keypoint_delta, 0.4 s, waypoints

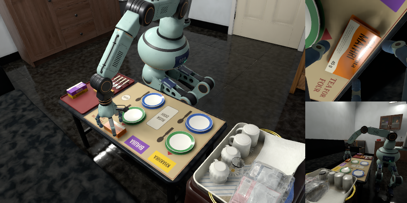R -263 770 808, -1 100 -1, -66 -1 -75, 96, tips 0 -57 147, 48 28 146, -48 28 147. Base. Camera 1240, -5 62 79, 100 8 0

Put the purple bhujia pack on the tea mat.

R434459587463500527539501474t500500500i501501500m499501500 B500500500
